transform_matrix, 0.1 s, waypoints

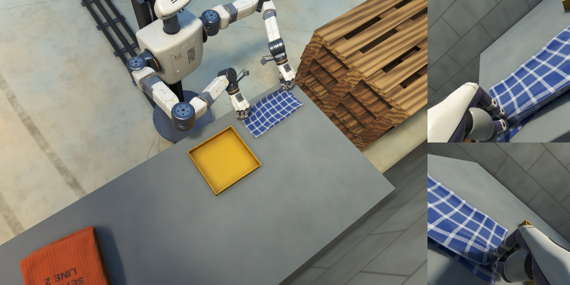R 501 65 831, 21 -3 -98, 97 -14 21, 0, tips 14 41 125, 22 53 126, 3 52 125, -12 47 122, -27 49 110. L 534 350 831, 20 -3 -98, -97 14 -21, 0, tips 16 -38 126, 22 -51 126, 4 -47 126, -12 -47 121, -28 -49 110. Base. Camera 881 -526 2006, -28 29 -91, 68 73 2
right matrix: 0.142 0.967 0.211 0.501 0.990 -0.138 -0.033 0.065 -0.002 0.214 -0.977 0.831; gripper: 0.000; thumb: 0.014 0.041 0.125; index: 0.022 0.053 0.126; middle: 0.003 0.052 0.125; ring: -0.012 0.047 0.122; little: -0.027 0.049 0.110
left matrix: -0.146 -0.968 0.205 0.534 -0.989 0.143 -0.030 0.350 0.000 -0.207 -0.978 0.831; gripper: 0.000; thumb: 0.016 -0.038 0.126; index: 0.022 -0.051 0.126; middle: 0.004 -0.047 0.126; ring: -0.012 -0.047 0.121; little: -0.028 -0.049 0.110
base: 0.000 0.000 0.000

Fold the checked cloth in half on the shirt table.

right matrix: 0.143 0.969 0.199 0.503 0.990 -0.140 -0.028 0.064 0.001 0.201 -0.980 0.837; thumb: 0.017 0.060 0.117; index: 0.020 0.040 0.121; middle: 0.004 0.047 0.123; ring: -0.012 0.049 0.122; little: -0.028 0.049 0.110
left matrix: -0.148 -0.966 0.211 0.536 -0.989 0.146 -0.025 0.349 -0.006 -0.212 -0.977 0.837; thumb: 0.017 -0.059 0.118; index: 0.020 -0.039 0.121; middle: 0.005 -0.042 0.123; ring: -0.012 -0.048 0.122
